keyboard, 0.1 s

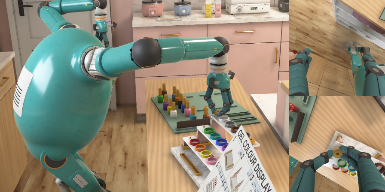R 240 600 1461, 1 100 0, 70 0 -71, 15, tips 0 -17 145, 12 15 147, -12 16 146. L -230 532 2169, 0 100 0, 42 0 -91, 126, tips 0 75 145, 12 -74 147, -12 -74 147. Base. Camera 750, -1 34 94, 100 4 0

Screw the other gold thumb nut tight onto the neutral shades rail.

R> d1 e12 x15
